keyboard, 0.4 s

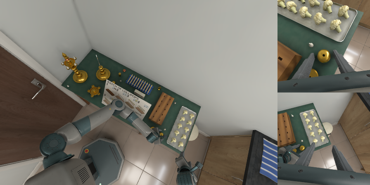R 382 887 -121, 42 87 26, 53 0 -85, 60. L 310 1203 29, 49 87 7, 14 0 -99, 67. Base. Camera 1227, 8 94 34, 100 -9 0

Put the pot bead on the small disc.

L> x38
